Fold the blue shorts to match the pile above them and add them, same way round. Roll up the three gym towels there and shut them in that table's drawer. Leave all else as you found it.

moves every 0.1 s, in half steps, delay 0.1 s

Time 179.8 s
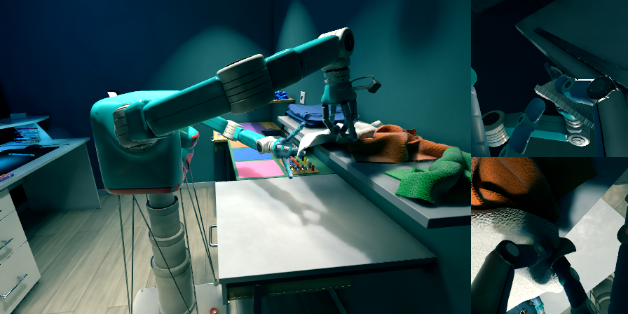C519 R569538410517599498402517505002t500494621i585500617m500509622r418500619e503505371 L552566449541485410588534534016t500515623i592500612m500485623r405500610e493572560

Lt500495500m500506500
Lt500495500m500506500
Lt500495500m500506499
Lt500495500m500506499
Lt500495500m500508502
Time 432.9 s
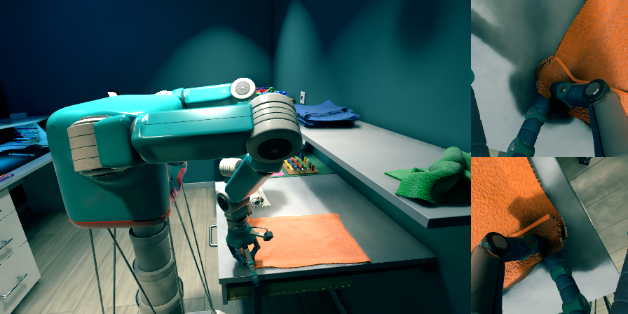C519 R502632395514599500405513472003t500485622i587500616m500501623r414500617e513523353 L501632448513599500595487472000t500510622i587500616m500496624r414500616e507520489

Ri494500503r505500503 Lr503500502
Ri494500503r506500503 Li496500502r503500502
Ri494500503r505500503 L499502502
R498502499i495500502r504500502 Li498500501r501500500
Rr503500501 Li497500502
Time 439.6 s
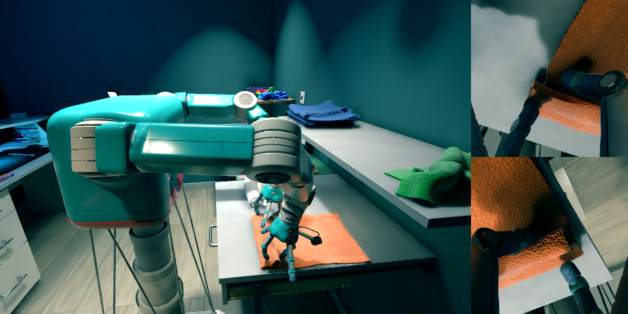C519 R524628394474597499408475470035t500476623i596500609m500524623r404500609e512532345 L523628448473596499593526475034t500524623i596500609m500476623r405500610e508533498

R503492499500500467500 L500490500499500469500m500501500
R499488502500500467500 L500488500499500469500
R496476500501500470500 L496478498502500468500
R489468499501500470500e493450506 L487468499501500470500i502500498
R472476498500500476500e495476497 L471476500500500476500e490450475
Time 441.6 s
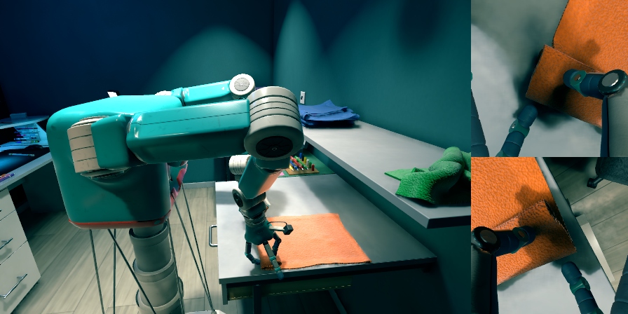C519 R517628393522598501407521468038t500474623i596500609m500526623r404500608e512520347 L514628446522598501595479477038t500526623i595500610m500474623r405500610e506517488

R504516500 L502516501
R500508500499500502500 L502508501499500502500
R498502499
hold
hold
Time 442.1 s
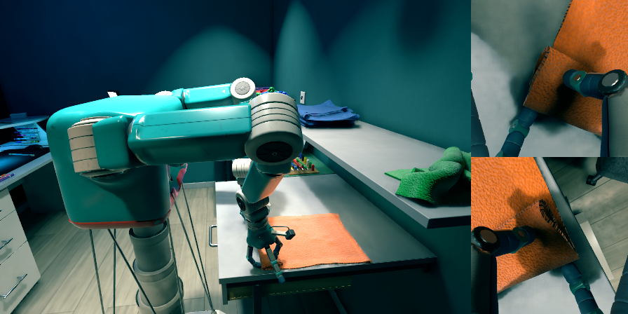C519 R518631393520598501407519468038t500474623i596500609m500525623r404500608e512523348 L515631446520598501595481477038t500525623i595500610m500474623r405500610e507520488

Rt500505500m500495500 Lt500496500m500505500
hold
R500500500t500505500 Lt500496500m500505500
Rt500505500m500495500 Lt500495500m500505500
R498502499t500505500m500495500 L497500501m500505500
Rt500506500m500495500 Lt500495500m500505500
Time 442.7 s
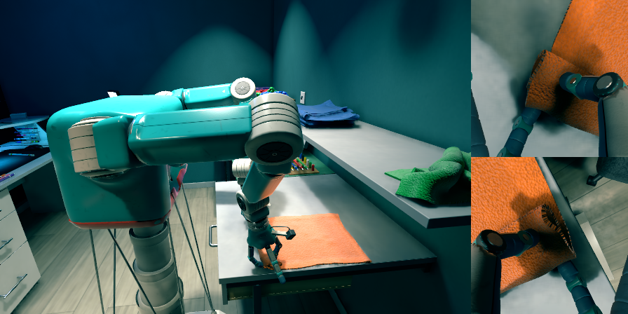C519 R518631393520598501407519468027t500479624i596500609m500520623r404500608e512523348 L515631446520598501595481477027t500521623i595500610m500480623r405500610e507520488

Rt500502499m500495500 L498502499t500495500m500506500
Rt500501499m500495500 Lt500494500m500506500
Rm500495500 Lt500499499m500506499r499500499
Rm500494500 L497502501m500507499
R496502498t500501500m500494500 Li501500499m500507499
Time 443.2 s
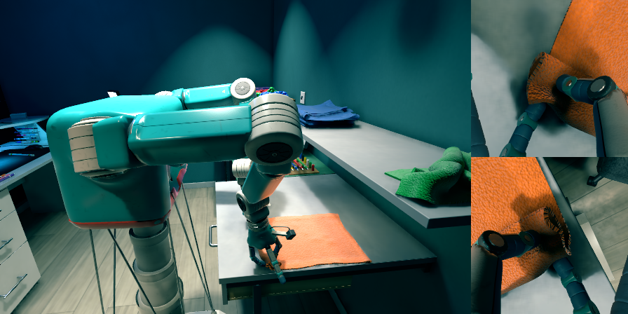C519 R518632393520598501407519468020t500480623i596500609m500513623r404500608e512523348 L515631446520598501595481477018t500518624i595500610m500487624r405500610e507520488

Rm500494500 Lm500507499
Rm500494500 Lm500507499
R496504498m500493500 Lt500499500m500508499
Rm500492501 Li502500498m500509500
R498502499m500491500 Lt500499500m500510500
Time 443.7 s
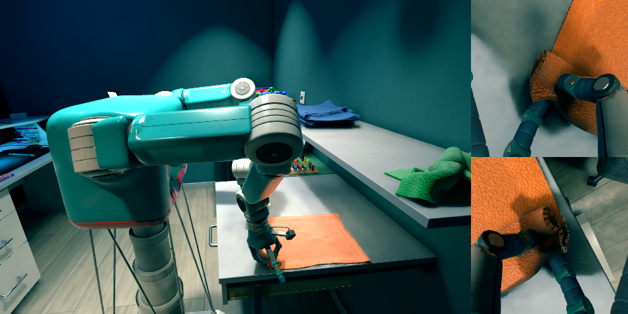C519 R518632393520598501407520468013t500479624i596500609m500506625r404500608e512523348 L515631446520598501595481477015t500520623i594500610m500491625r406500610e507520488

R498502499t500513494i499500501m500482487r501500501 Lt500492497m500514493
Rt500525486i497500503m500469470r503500503 L502504501t500480490i499500500m500527477r501500500
Rt500532479i494500505m500463456r505500504 Lt500471482i497500502m500536461r503500503
Ri494500505m500463460r505500504 Lt500471480i495500504m500534460r505500504
Rt500527482i494500504r505500504 Li496500503m500534463r505500504
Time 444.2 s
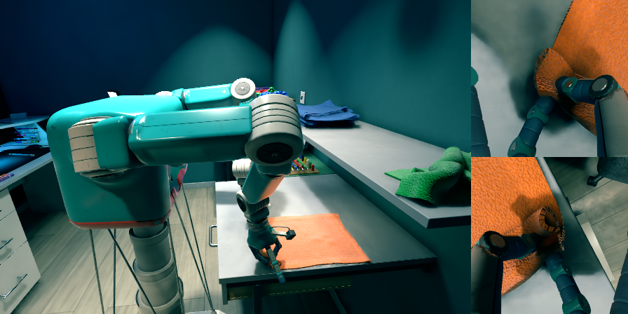C519 R518632393520598501407519468005t500483622i592500612m500501624r407500611e512523348 L515631446520598501595481477003t500516622i590500614m500500622r409500613e507520488

R496502498i495500504r505500504 Li497500502r505500503
Ri494500504r506500504 Lr504500503
Ri494500504r506500504 Lt500474482r503500502
R496502498i496500502r506500504 Li501500499r504500503
Ri497500502r506500503 Lr502500501
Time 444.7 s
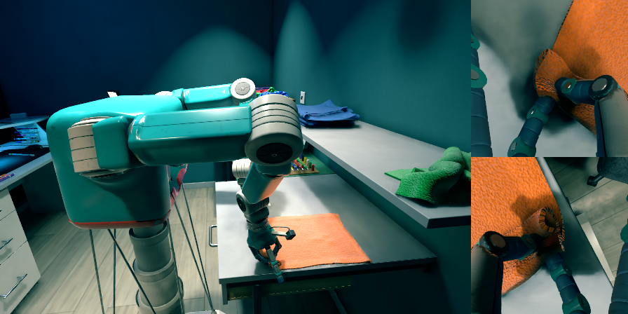C519 R518632393520598501407519468005t500483622i584500618m500501624r415500617e512523348 L515631446520598501595481477003t500515622i583500619m500500622r415500617e507520488

Ri497500502r506500503
Ri497500502r506500503 Li503500498
R496504498i499500500r505500503 Lr497500498
hold
Ri500500499
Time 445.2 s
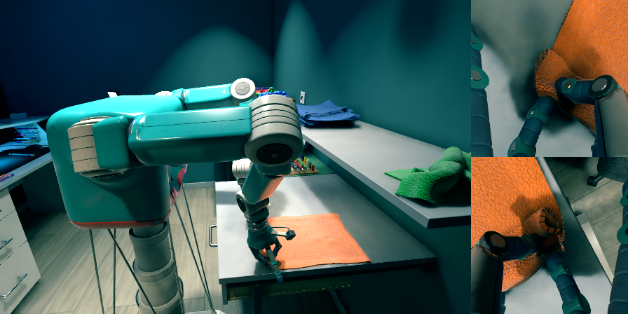C519 R518632393520598501407520468005t500483622i580500620m500501624r423500621e512523348 L515631446520598501595481477003t500515622i581500620m500500622r419500620e507520488

Ri497500501 Lr497500498
Ri496500502r501500500
R486500498i496500502 L487502500
R467498496500500504500 L468500503501500503500
R453496496 L453496502
R448494498498500504500 L449494500500500504500
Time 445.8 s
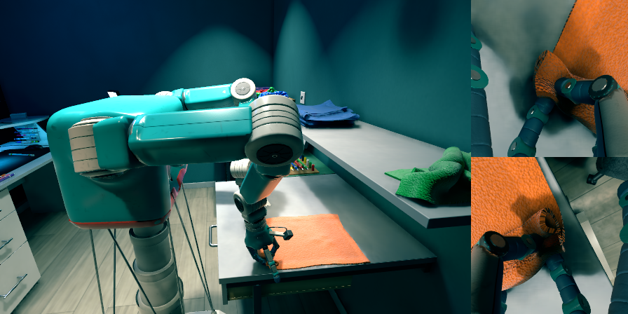C519 R515632393519598502407519468005t500483622i576500622m500501624r425500622e512523347 L512631446520598501595481477002t500515622i582500620m500500622r418500619e507520488

R448492498498500504500 L449494500e499502493
R449490496 L451494501501498503500e499498488
R462490496499500506500 L464492501501498507500
R486486498498500514500 L487486500500500513500
R504484497498500519500 L504484502499500517500
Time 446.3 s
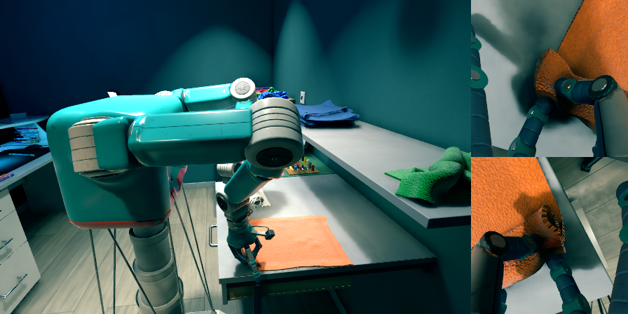C519 R503630393516599501407515468004t500484622i576500622m500501624r425500622e512524347 L500630446516599501596485478002t500515621i582500619m500500622r418500619e507520487

R510482498499500517500 L511482501499500517500
R512484499499500522500 L513484500499500522500
R518488500498500528500 L518488500499500526500m500534462
R522490499497500530500 L522490501497500530500
R522490501499500530500 L522490501498500532500
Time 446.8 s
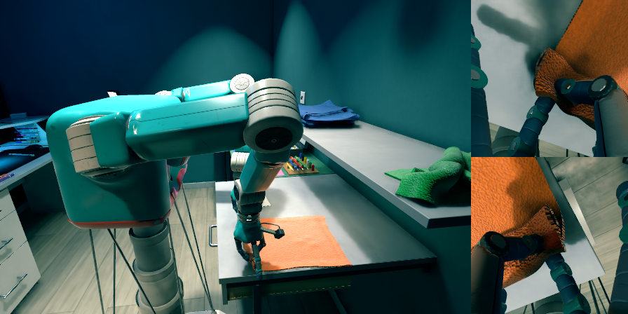C519 R505627392495600499406495468004t500484621i576500622m500502624r425500622e511517348 L502627446496600501597504478002t500515621i582500619m500499623r418500619e507517492

R520492500498500532500 L520492500498500532500
R521494499498500532500 L520496500499500530500
R520496500499500530500 L522498501498500528500
R520498500498500528500e503538504 L522498501498500528500
R520500500498500528500e504540515 L522500501498500528500
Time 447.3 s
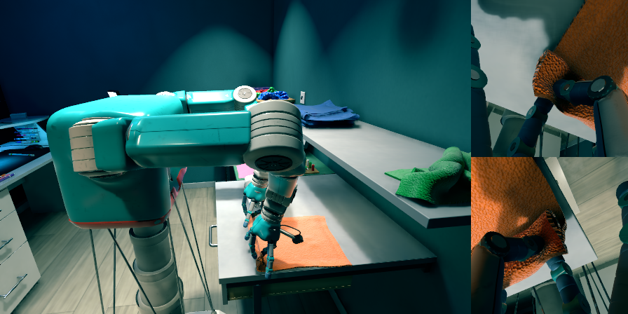C519 R511625392467594498411468468004t500485621i576500622m500502624r425500622e512526343 L508625446467594499592532478002t500513621i582500619m500498623r418500619e507529501

R522504501498500528500t500524484m500462459 L522504501498502528500t500477484
R521506499499500526500 L522506499499502526500
R521506499500500524500 L520508500500500524500
R524508500498500523500 L523508502500500524500m500536461
R527512499497500525500 L528512502500500524500
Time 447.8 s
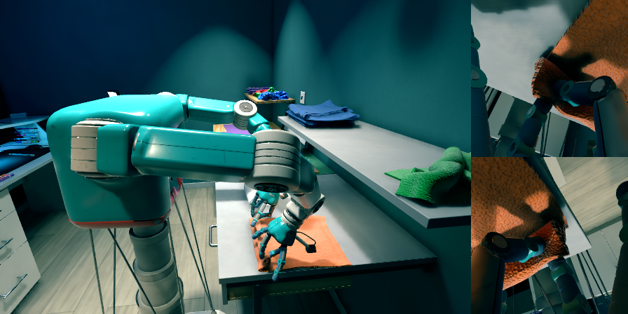C519 R517626393444583497422446468003t500486620i576500622m500503625r425500622e512538348 L513626446444583497581554477002t500513620i582500619m500497623r418500619e507543497

R521510499499500522500e493562534 L522512501500500520500
R510506498
R501500498 L502500501
hold
hold
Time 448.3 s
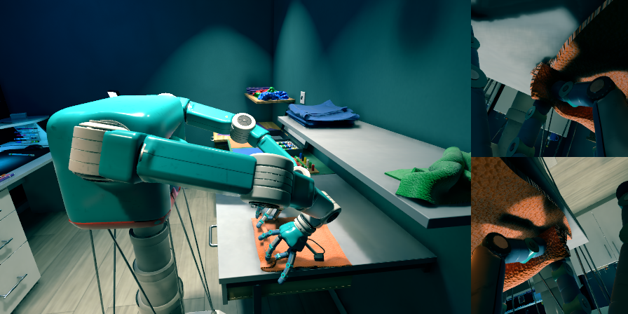C519 R520628393432574497431435469003t500487620i576500622m500504625r425500622e511549354 L517628446432574497572565476002t500512620i583500619m500497624r418500619e504553488

R504498497501500489500t500522485m500461459 L505498503501498487500i503500498m500536461r497500498
R507496499501500478500t500515491i505500498m500471473r495500497 L508496502502498477500t500485491i504500498m500526475r496500498
R507494499502500472500t500500499i512500494m500497492r486500492 L510494502502498472500t500500499i509500493m500501493r491500493
R507494499500500471500t500490503i512500493m500518498r485500491 L510496502502498472500t500511503i507500495m500481499r493500495
R510494498501500470500t500487504i511500493m500520499r485500490 L510494502502500468500t500514504i510500492m500478501r490500492
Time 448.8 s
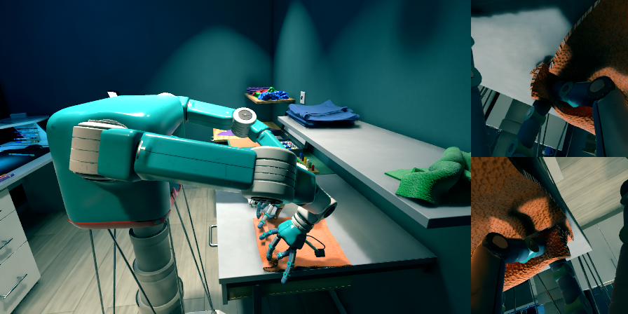C519 R522628393443582497423445468005t500487620i581500620m500506624r420500619e512544350 L519628446443582497580555477003t500512620i586500617m500495623r414500617e506547493

R509496500502500468500t500488503m500520499r490500493 L508494502503500466500t500514504i507500494m500478502r493500494
R507494499503500466500t500495501i505500496m500512500e502456486 L509494500503500466500t500506501
R507494499501500465500t500499500m500503500 L509494500501500465500t500503500i503500497m500497500r497500497e504448506
R506492501503500466500t500503499i506500494 L507492499500500467500t500499500i502500498
R506492501502500468500t500509497i505500496m500488497r501500501 L504490500502500468500m500503501
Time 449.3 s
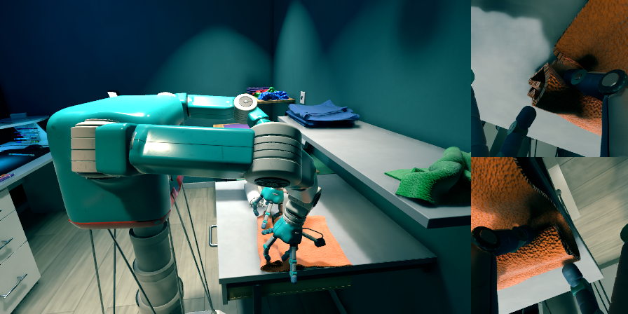C519 R525628392471596498410471468040t500474623i590500614m500527622r404500609e512532345 L523628446471596499593528478041t500526623i593500611m500472623r407500611e508534498

R504492500502500468500t500501500i506500495m500499501r500500499 L504490500502500468500t500498500
R504488500502500468500t500505499i504500497m500493498r501500500 L504488500502500468500i502500498m500501500
R498472499502500468500t500496501i503500497m500504501r499500499 L498472499502500468500
R489460499501500470500t500497501m500503501r498500498e492436507 L490458498501500470500
R473468501502500472500i501500499r498500498e493448514 L471468500502500472500i502500498
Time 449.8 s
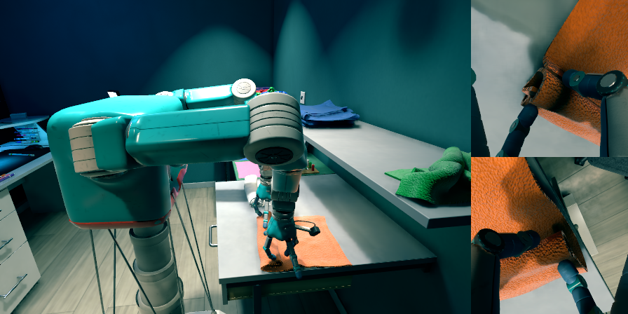C519 R528625392501600499405501467028t500479622i595500610m500520622r407500611e511520344 L525625446501600500597499478037t500525623i592500612m500475623r407500611e507519494

R458488500502500477500r497500497e496472514 L455488501502500477500i504500496e488458459
R452498499501500478500r498500498 L451498501503498479500e494486475
R456498499501500478500r498500498 L456498499500498480500
R472496503502500486500 L472496498500500487500
Rr498500498
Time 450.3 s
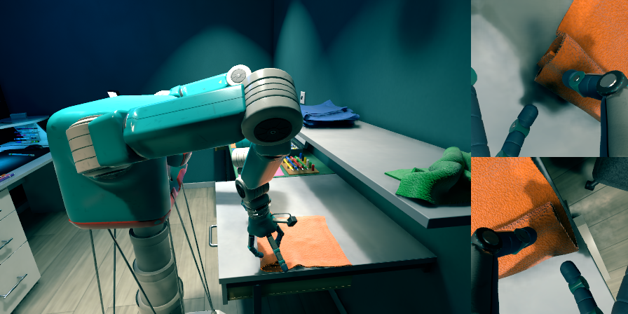C519 R518621392524597501408523467035t500476623i596500608m500524623r407500612e511514346 L515621447524597501595477478036t500525623i592500612m500475623r407500611e504509486

Rr498500498 L500498500
Rr498500498
Rr498500498
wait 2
R498498499r496500497
hold
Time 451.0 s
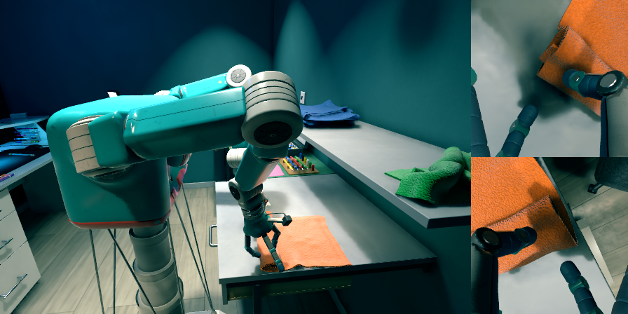C519 R517621392526597501409525467035t500476623i596500608m500524623r410500614e511514346 L514621446526597501594475478036t500525623i592500612m500475623r407500611e504509485

hold
Rr497500497
Rr497500497
R497502501500502500500t500497500m500504500r497500497 L501502498t500503500m500497500
R497510501499506497500 L508512497501504498500
R497516501499508497500m500503500 L512518497501508498500m500498500
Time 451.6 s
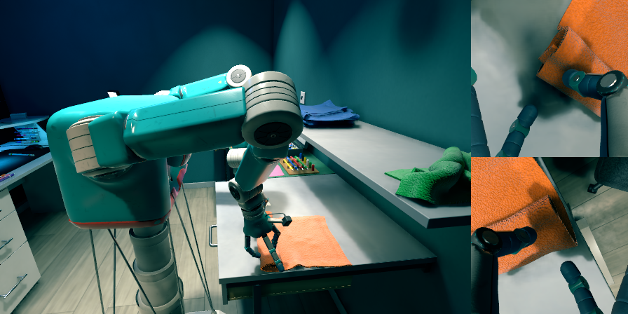C519 R517621392526597501409525468037t500475623i596500608m500525623r407500612e511515346 L514621446526597501594475478038t500525623i592500612m500474623r407500611e504509485

R497516501501508498500t500499500 L515518496499508497500
R499518502501506498500 L512518497501506498500
R504520502499504502500 L507520499501504503500e502518490
R506522501500502504500 L507522499e504518497
R507522499500500504500 L509522500498500504500e506524507
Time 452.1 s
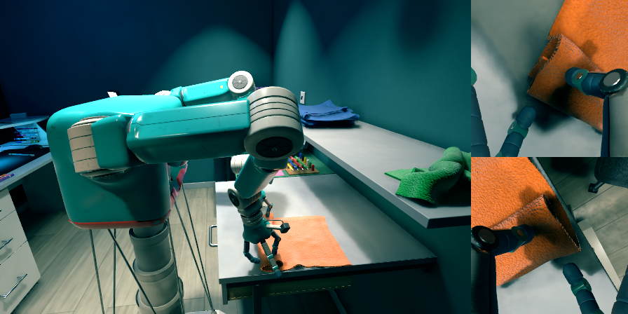C519 R517627393527596499407525473042t500473623i596500608m500528623r407500611e512521347 L518627445526596500593475472042t500528623i592500612m500473623r407500611e505514484

R505516498 L504516500e506524511
R500506500 L502506501
hold
Rt500499500
hold
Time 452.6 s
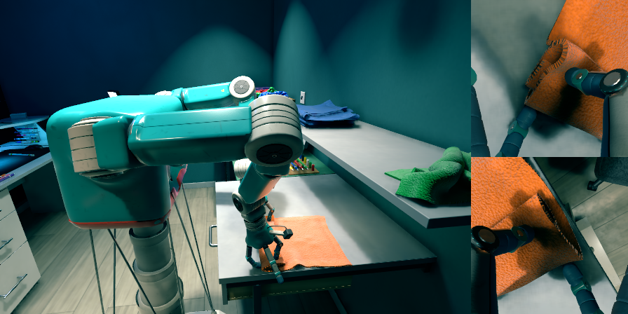C519 R518631393525597499407524473042t500473623i596500608m500528623r407500611e512523348 L519631445525597500593476472041t500527623i592500612m500473623r407500611e506518485

R500500500t500505500m500495500 Lt500495500m500505500
Rt500504500
R500500500t500505500m500495500 Lt500495500
Rt500505500m500495500 Lt500494500m500505500
R498500499t500505500m500495500 Lt500494499m500505500
R498502499t500506500m500494500 Lt500494499m500505500
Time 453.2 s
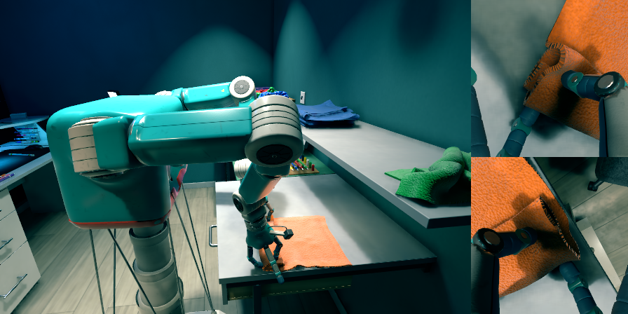C519 R518631393525597499407524473032t500477624i596500608m500522623r407500611e512524348 L520631445525597500593476472031t500523624i592500612m500479623r407500611e506518485

Rt500503499m500494499 L497500501t500494499m500505500
Rt500501499m500494499 L497502501t500494500m500505500
Rm500494500 Lt500496500m500505500
Rm500495500 L497500501501500503500t500500499m500506499
R498502499m500494500 L497502501m500507499
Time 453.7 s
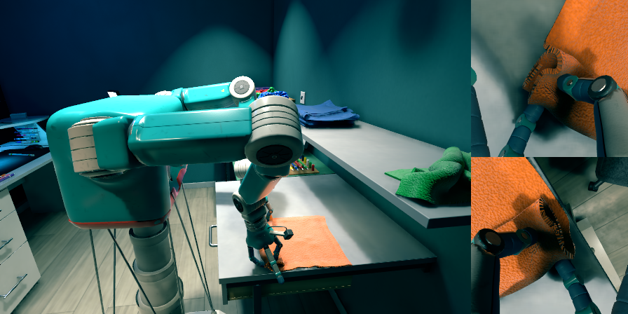C519 R519631393525597500407524473026t500477624i596500608m500516624r407500611e512524348 L520631445525597500593476472022t500519624i592500612m500484624r407500611e506519485

Rm500493499 Lm500507499
Rm500493499 Lm500506499
Rm500493499 Lt500499500m500507499
Rm500493499 Lt500499500m500507499
Rm500493499 Lm500508499
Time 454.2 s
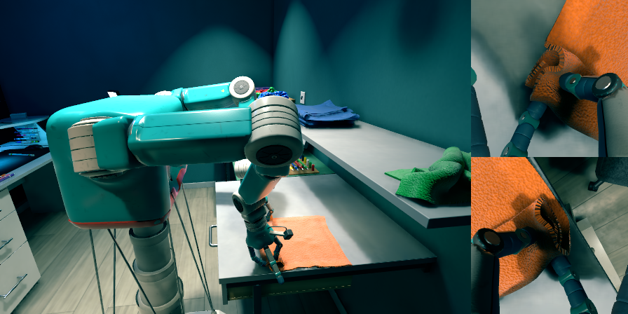C519 R518631393525597500407524473021t500476624i596500608m500510624r406500611e512524348 L519631445524597500593477472020t500521624i592500612m500488625r407500611e506519485

Rt500502499m500492500 Lt500493497m500512494
Rm500491500 Lt500481491i502500499m500527481r499500499
Rt500503499m500491499 Lt500471482i499500501m500537466r502500502
Rt500515494i498500502m500480485r499500499 Lt500471480i496500503m500533466r504500503
Rt500526487i495500504m500468469r501500501 Lt500472481i494500504m500531469r505500504
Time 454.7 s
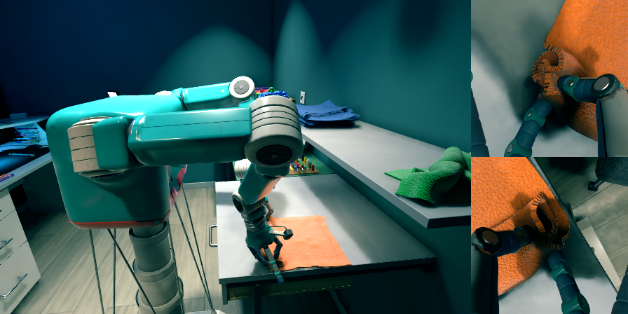C519 R518631393525597500407524473016t500474624i596500608m500504626r406500611e512524348 L520631445525597500593476472007t500518622i592500612m500498620r408500613e506519485

Rt500532481i495500504m500464458r504500503 Li495500504r505500503
Ri495500504m500469464r505500504 Li494500504r505500503
Ri495500504m500469465r505500504 Li494500504r504500503
Ri495500504r505500504 Li497500502r506500503
R496502498i494500504 Li498500501
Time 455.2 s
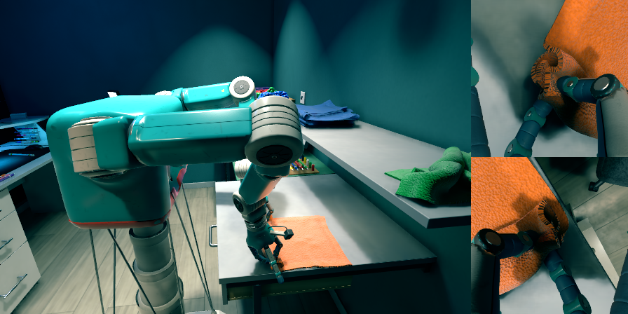C519 R519631393525597500407524473007t500479622i589500614m500499621r412500615e512524348 L520631445525597500593476472006t500518622i583500618m500498620r414500617e506519485

Ri494500504 Lr503500502
Ri495500503 Li498500501r505500503
Ri495500503 Li498500501
Li497500501r502500501
R496504498 Lr501500500
Ri498500501 Li497500501r501500500
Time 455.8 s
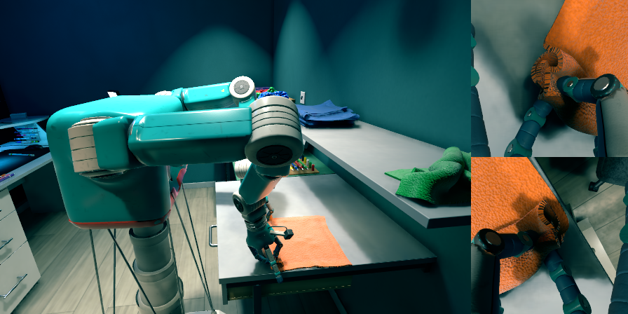C519 R519631393525597500407524473007t500479622i581500620m500499621r415500617e512524348 L520631445525597500593476472006t500518622i579500620m500498620r420500620e506519485

Li496500502r502500501
R496502498 Lr503500502
Ri499500500 Lr504500502
R490496498500498504500 L490496502502498501500r502500501
R481484498500496504500i498500501 L474484503501496503500
R476474495498496504500i497500501 L463474505501494503500r501500500
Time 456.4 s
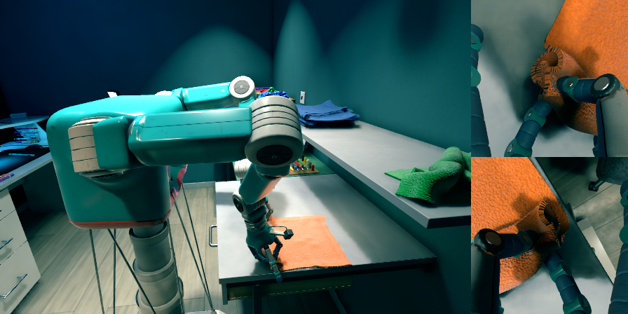C519 R518631393524597500407524473006t500479622i578500621m500499621r415500617e512523348 L519631445524597500593476472006t500518622i575500622m500498620r423500621e506518485

R473468496500494504500t500527483 L459470503501494503500m500530470
R466478497500496504500 L454480503501494503500
R452498499498498504500 L448498502501496503500r501500500e500502496
R443512500 L442512502e501516487
R441514499501500503500 L439516502499500502500e503524493
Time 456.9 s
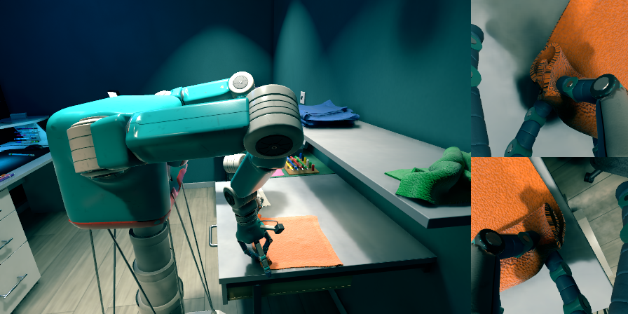C519 R509627393521598501407520469006t500480622i575500622m500499621r415500617e512520347 L507627446522598501595479476006t500517622i575500622m500499620r424500622e506515486

R454508499501500507500 L455508501498500508500e501514494
R483496499498500514500 L482496500500500515500e499492502
R505486498497500521500 L504486502500500520500
R512484499498500523500 L511484501499500522500
R512486497499500526500 L515486500500500524500
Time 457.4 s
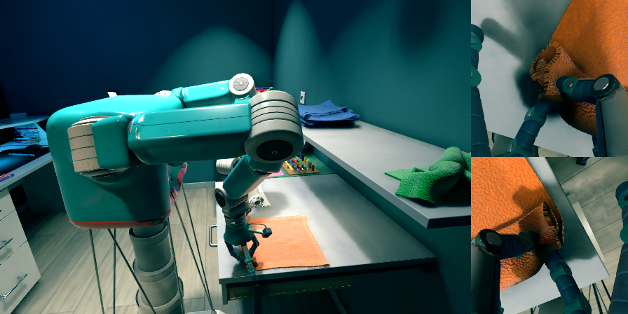C519 R501628393511599500405510469006t500480622i575500622m500500622r415500617e512521348 L499628446512599501596488476005t500517622i575500622m500498620r425500622e506516485

R517488497498500528500 L520488500500500529500
R522490499499500530500 L524488500498498532500
R524490500498500532500m500467464 L523490502498498532500
R524492500498500532500 L523492502498500532500m500531469
R522494499498500532500 L522496499498500532500
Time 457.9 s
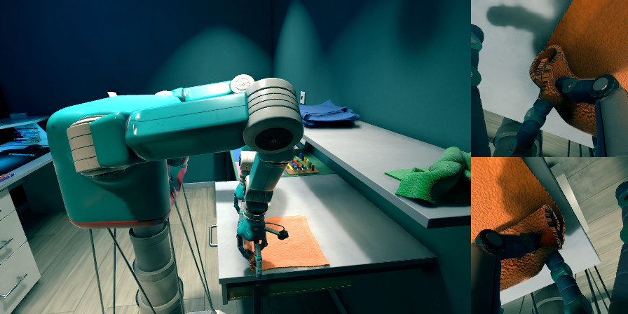C519 R505625393484599499406484469006t500481621i575500622m500501622r415500617e511518346 L503625446485599500596515477005t500516622i575500622m500498620r425500622e507519495

R522496499499500530500 L523498502499500530500
R522498499499500530500 L523498502499500530500
R522500499500500529500m500466463 L522500501498500528500
R522502499501500527500e503542512 L522502501499500526500t500475483m500532468
R523504498499500526500t500524485e503542521 L523504502499500526500
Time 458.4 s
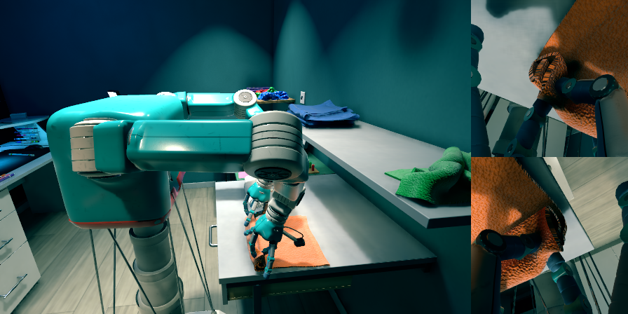C519 R510625393456590498415458470006t500482621i575500622m500501622r415500617e512530343 L509625446457590499588541476005t500516621i575500622m500497621r425500622e508533500

R521504499499500526500 L522506501499500526500
R523506498499500526500 L523508502500500524500m500532467
R528510497499500526500 L528510502499500526500
R522510499499500522500 L522508501500500520500
L508504502500500509500
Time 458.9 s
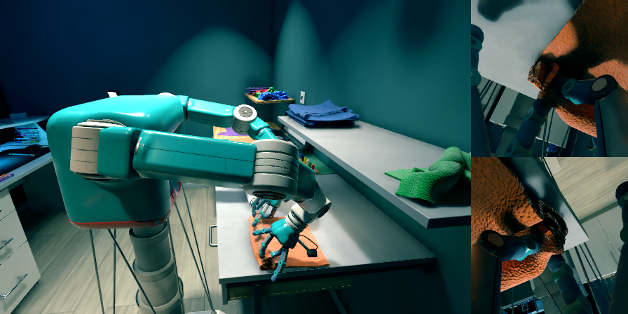C519 R517627392435576498428438470006t500483620i575500622m500502623r415500617e512543350 L515627446436577498575562476005t500515621i575500622m500497621r425500622e506548492

hold
hold
hold
R501500498499500497500 L502498501501500498500
R503498499499500488500t500519488i503500499m500469469r499500499 L504496502501500489500t500479486i503500499m500528473r498500499
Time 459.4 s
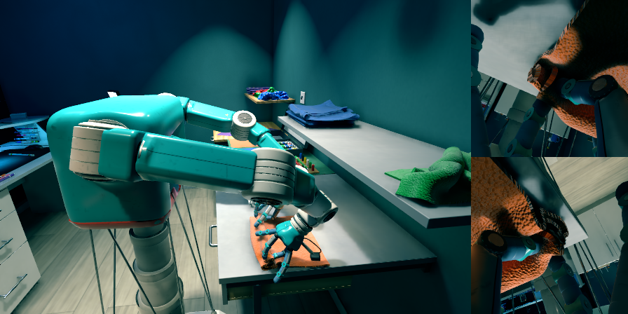C519 R518627393432573498430435470005t500484620i575500622m500503623r415500617e512546352 L516627446433574498572565475005t500515621i575500622m500497621r425500622e505551489

R505496498499500478500t500508496i510500495m500489488r495500496 L506494501501500478500t500492495i511500494m500509490r491500495
R508494497500500471500t500495502i515500491m500515499r494500496 L508494502501500474500t500506501i512500493m500485500r485500491
R508494497500500471500t500491503m500522500r492500494 L510494502500500471500t500511502i516500489m500479502r486500492
R510496498501500470500t500490503i511500492m500522500r492500494 L511494501502500468500t500511502i511500492m500477503r490500493
R511496501501500465500t500492502i508500494m500519500 L509494500501500465500i509500493m500482502r493500495
